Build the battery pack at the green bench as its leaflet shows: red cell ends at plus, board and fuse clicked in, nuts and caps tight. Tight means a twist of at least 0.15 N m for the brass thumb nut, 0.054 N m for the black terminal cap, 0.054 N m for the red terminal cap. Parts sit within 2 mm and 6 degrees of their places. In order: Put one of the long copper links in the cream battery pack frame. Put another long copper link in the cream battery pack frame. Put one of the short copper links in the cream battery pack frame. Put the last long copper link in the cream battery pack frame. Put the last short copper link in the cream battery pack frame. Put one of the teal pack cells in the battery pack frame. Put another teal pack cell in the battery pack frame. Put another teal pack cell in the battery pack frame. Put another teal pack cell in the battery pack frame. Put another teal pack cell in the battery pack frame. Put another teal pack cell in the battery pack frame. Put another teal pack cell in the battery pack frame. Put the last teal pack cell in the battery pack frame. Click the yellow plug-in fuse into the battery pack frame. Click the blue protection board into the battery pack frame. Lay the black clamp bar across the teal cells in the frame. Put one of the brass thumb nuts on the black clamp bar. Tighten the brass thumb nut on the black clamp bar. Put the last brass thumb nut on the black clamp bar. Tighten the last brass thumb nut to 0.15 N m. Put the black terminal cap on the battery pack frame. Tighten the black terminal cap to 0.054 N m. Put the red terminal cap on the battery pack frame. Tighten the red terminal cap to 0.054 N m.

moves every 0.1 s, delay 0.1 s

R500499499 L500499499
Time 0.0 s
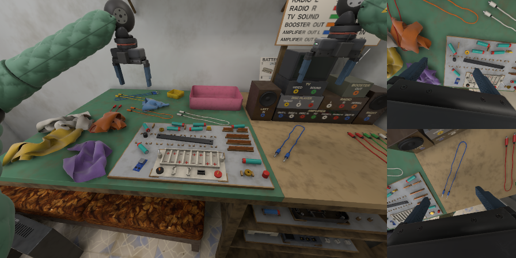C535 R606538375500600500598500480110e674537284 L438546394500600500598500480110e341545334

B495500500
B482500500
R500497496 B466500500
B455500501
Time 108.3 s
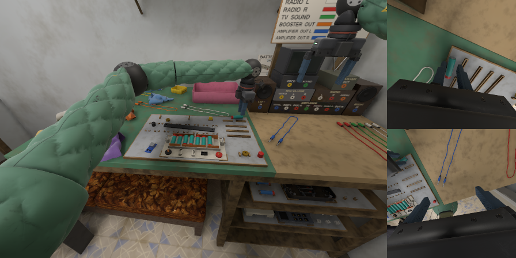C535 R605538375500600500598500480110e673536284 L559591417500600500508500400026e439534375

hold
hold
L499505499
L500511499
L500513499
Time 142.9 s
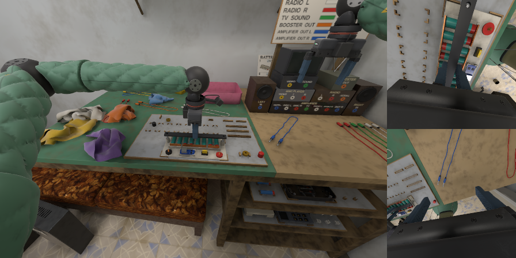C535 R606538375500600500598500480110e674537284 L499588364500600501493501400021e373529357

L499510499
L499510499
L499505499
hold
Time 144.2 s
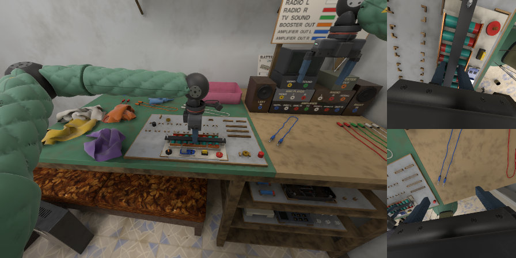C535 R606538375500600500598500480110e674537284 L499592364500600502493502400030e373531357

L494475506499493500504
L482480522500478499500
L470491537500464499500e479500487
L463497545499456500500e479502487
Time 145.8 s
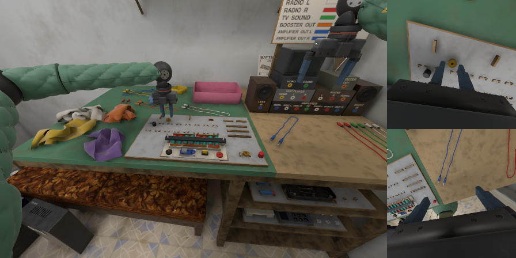C535 R606538375500600500598500480110e674537283 L463592410500600501600500493031e354532344

hold
L500499499
hold
hold
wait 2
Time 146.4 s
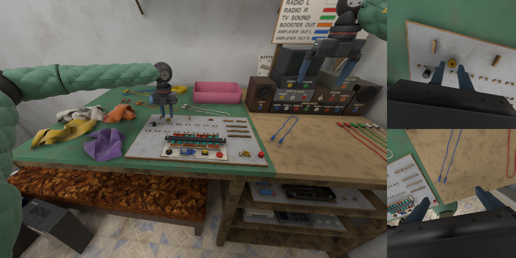C535 R606538375500600500598500480110e674537284 L463592410500600501600500493031e354532345

L501498499
hold
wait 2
L500504499
L501510499
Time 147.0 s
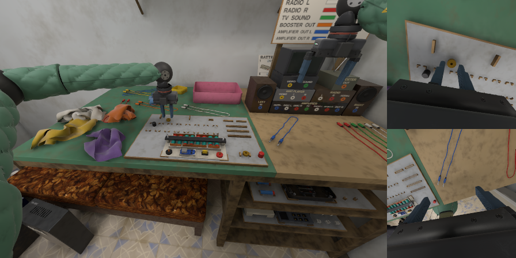C535 R606538375500600500598500480110e674537284 L463592410500600501600500493031e354532345

L501511499
L501507500
L500503499500500500500
hold
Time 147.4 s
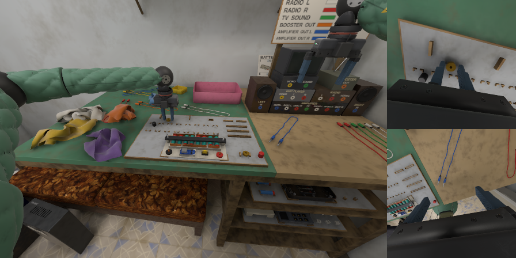C535 R606538375500600500598500480110e674537283 L464597410500600500600500492031e354534345

L500499499500500500469
hold
hold
hold
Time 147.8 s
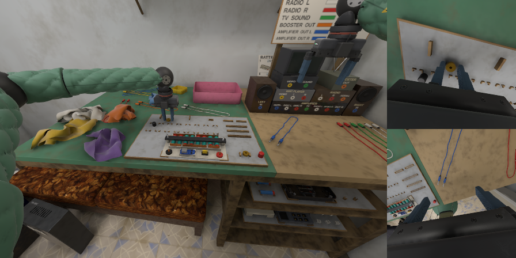C535 R606538375500600500598500480110e674537284 L464597410500600500600500492022e355534346

hold
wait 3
L499491499
L499482499e505491502
L500469497500498500500
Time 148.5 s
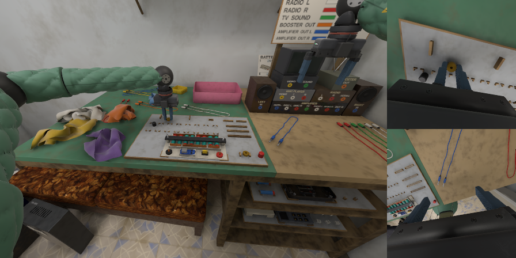C535 R606538375500600500598500480110e674537283 L464594410500600500600500492022e354533345

L502462492500494500500
L503468475500481500500
L505479458500466500500
L506490448500458500500e494491492
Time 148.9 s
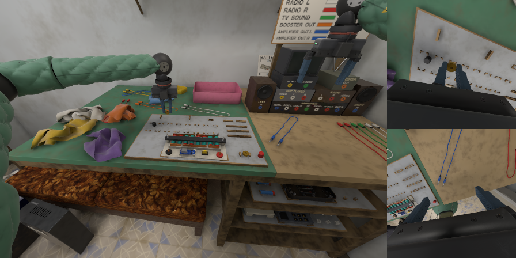C535 R606538375500600500598500480110e674537283 L464583403500600501599500512022e353528343

L508495446499455500500e494492493
L507498447499456500500e495493494
L507500446499456500500e495493494
L507500450500460500500e496493495
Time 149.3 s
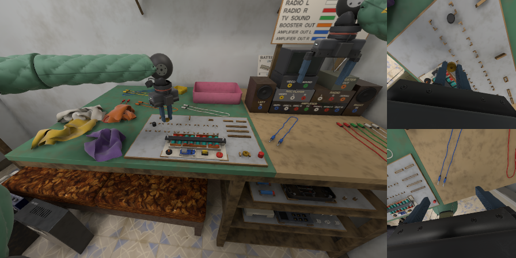C535 R606538375500600500598500480110e674537284 L468581378500600501566500575022e349524338

L506501458500466499500e500497498
L504506473499478499500e501500501
L501511488499490500500
L500510496
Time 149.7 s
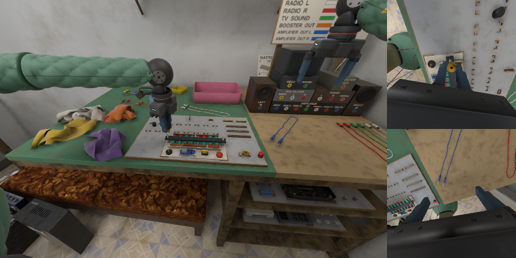C534 R606538375500600500598500480110e674537284 L470584367500600500537500593022e348523337

hold
hold
hold
hold
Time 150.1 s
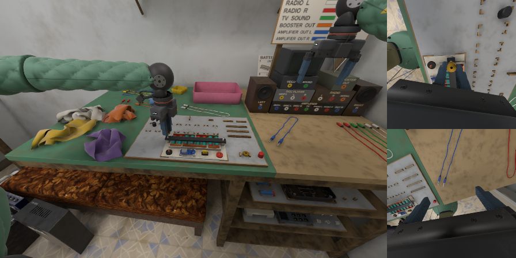C535 R606538375500600500598500480110e674537284 L470585366500600500537500593022e348523337

hold
hold
L499501499
L499502499
L499503499
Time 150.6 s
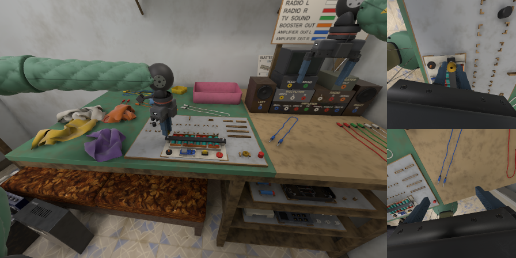C535 R606538375500600500598500480110e674537284 L470586366500600500537500593022e347523337

L500504499
L500506499
L500506499
L500504499
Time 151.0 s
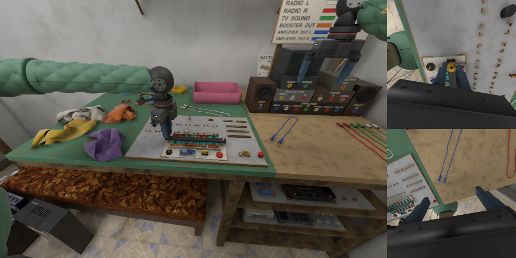C535 R606538375500600500598500480110e674537284 L470589367500600500537500593022e348525337

hold
hold
L500500499500522500500
L500500499500544500500e502507504
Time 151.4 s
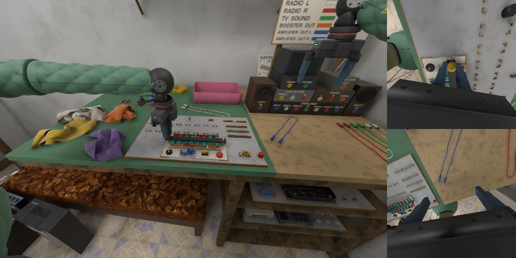C535 R606538375500600500598500480110e674537284 L470589367500600500547500588022e348526337

L500500499500554500500
L500500499500555500500e502507504
L500500499500555500500
L500500499500555500500e502507504
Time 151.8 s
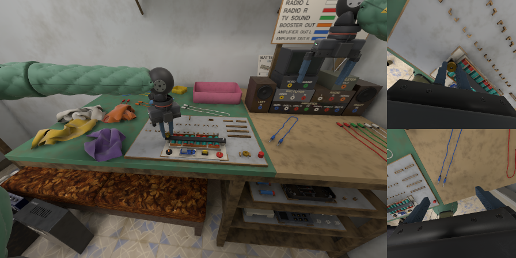C535 R606538375500600500598500480110e674537284 L470589367500600500593500538022e347527338

L500500499500556500500
L500499499500555500500e502506504
L499499499500556500500
L499499499500555500500
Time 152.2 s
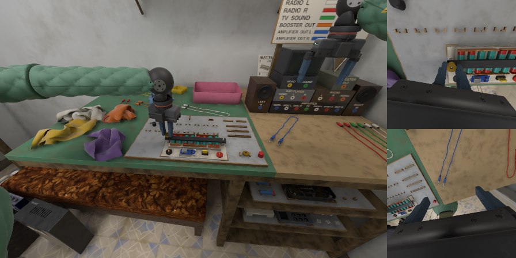C535 R606538375500600500598500480110e674537284 L470589367500600500591500458022e347530338

L499499499500554500500e503507504
L500499499500556500500
L500499499500555500500e503504504
L500499499500556500500
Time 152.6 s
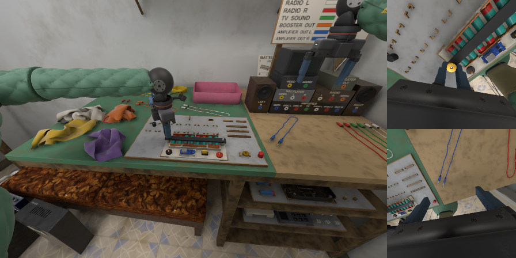C535 R606538375500600500598500480110e674537284 L470589367500600500534500406022e347532338

L500499499501555500500
L499499499501555500500e502506503
L499499499500555500500
L499499499500554501500
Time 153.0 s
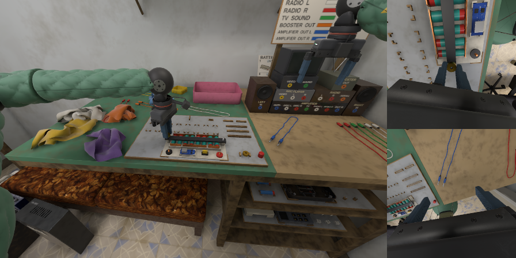C535 R606538375500600500598500480110e674537284 L470589367500600500447500415022e347535339

L500499499501555500500e503506504
L500499499501556500500
L500499499500555500500e503505504
L500499499500555500500
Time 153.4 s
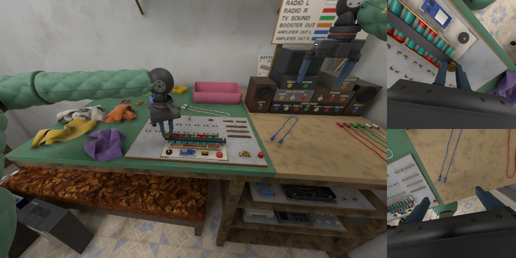C535 R606538375500600500598500480110e674537284 L470589367500600500404500471022e347536339

L500499499500555500500e504506504
L500499499500554500500
L500499499500554500500e501506503
L500499499500555500500
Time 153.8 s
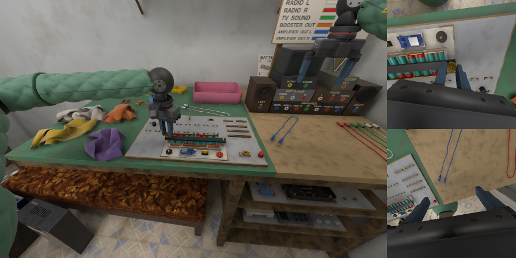C535 R606538375500600500598500480110e674537284 L470589366500600500413500549022e347538340

L500499499500554500515e504505504
L500499499500539500511
L500499499500517500500
L500499499500504500500
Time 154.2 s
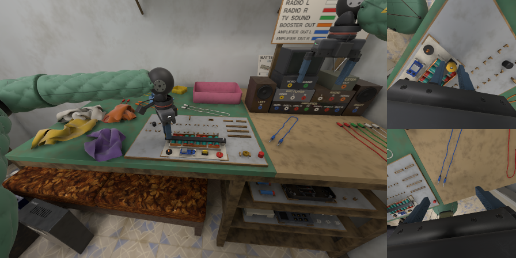C535 R606538375500600500598500480110e674537284 L470589367500600500459500591033e347540340

L500499499500500500500
L500499499500484500500
L499499499500462500500e503498502
L499498499501449500500
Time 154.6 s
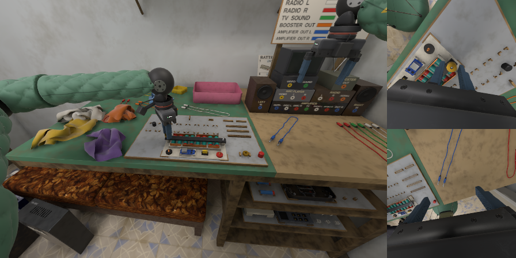C535 R606538375500600500598500480110e674537284 L470589366500600500446500584033e347540340

L500498499501445500500e503496502
L500499499500446499500
L500499500500446499500e502497501
L499499499500445500500
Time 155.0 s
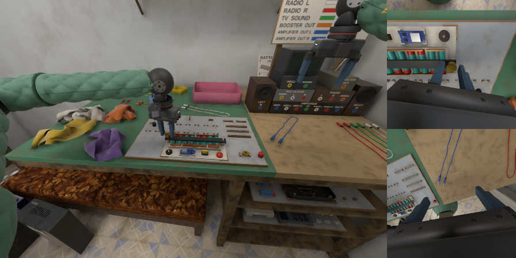C535 R606538375500600500598500480110e674537284 L470589367501600500401501511033e346538339

L500498499500444500500e503495502
L500498499500446500500
L500498499500445500500
L500499499500444500500e502496502
